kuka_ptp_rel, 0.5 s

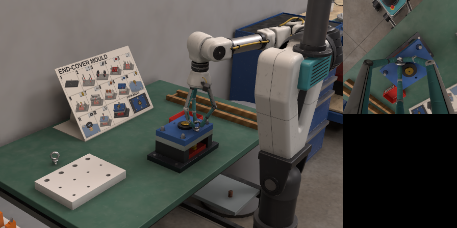R joints 72 62 -84 133 77 -89 50, 435 -233 993, 0 0 -100, 94 35 0, 22, tips 0 -17 200, 15 8 199, -15 9 199. Torso joints 473. Base. Camera -413 1047 1735, 55 -73 -42, -79 -61 3

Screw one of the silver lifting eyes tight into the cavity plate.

PTP_REL {A1 -0.33, A2 -0.31, A3 0.25, A4 -0.17, A5 -0.28, A6 -0.46, A7 6.57}
GRIP(0.0)
SET_thumb({thumb_x 0.0, thumb_y 17.0, thumb_z -6.2})
SET_index({index_x -19.7, index_y -11.2, index_z -8.0})
SET_middle({middle_x 19.9, middle_y -11.0, middle_z -8.3})
